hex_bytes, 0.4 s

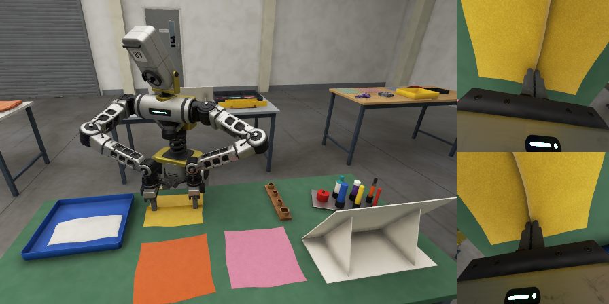R -325 725 892, 0 100 0, 10 0 -100, 2. L -143 725 909, 0 100 0, -10 0 100, 2. Base. Camera 738, 0 44 90, 100 -1 0

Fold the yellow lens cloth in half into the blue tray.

8017FE7B4800800800FFF8018017B3800800800FFF800800800
